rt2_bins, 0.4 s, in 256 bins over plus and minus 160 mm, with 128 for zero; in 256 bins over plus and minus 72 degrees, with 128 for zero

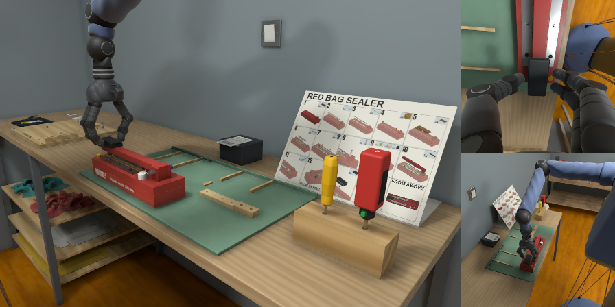R 536 147 132, -2 -2 -100, -98 -19 2, 52, tips 0 -38 176, 15 37 178, -15 37 178. Camera 260 -917 406, 54 79 -30, 82 -57 0

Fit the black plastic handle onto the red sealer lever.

0 128 128 157 128 128 128 168 128 128 128 128 128 128 128 128 128
